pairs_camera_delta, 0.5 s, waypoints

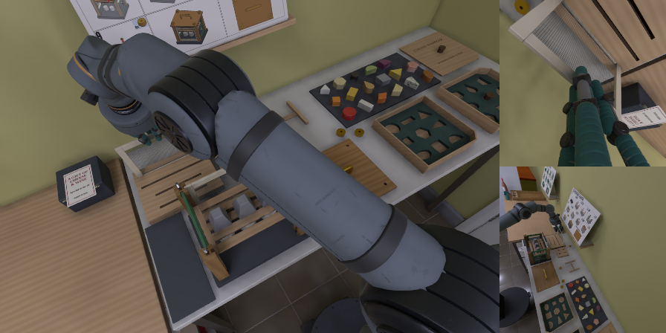R -256 -78 695, -10 25 96, 47 87 -17, 17. Base. Camera 670, -9 -56 -82

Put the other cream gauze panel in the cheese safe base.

position x=+2 y=-2 z=-11 rotation rx=-0.3 ry=+0.2 rz=-0.1 grip=-5 | base forward=+0 left=+0 turn_left=+0.0
